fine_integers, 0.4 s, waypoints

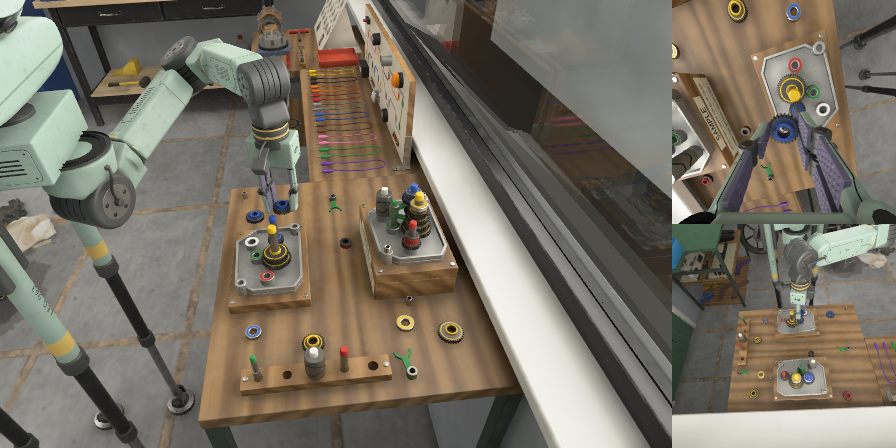R 581 -33 180, 1 -1 -100, -94 35 -1, 35. Base. Camera 602 -745 708, 9 76 -65, 99 -15 -3
58053,-3325,17976,-17949,25723,-152,3461,0,0,0

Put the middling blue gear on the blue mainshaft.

55485,-2226,16560,-17954,25753,36,2507,-69,17,0
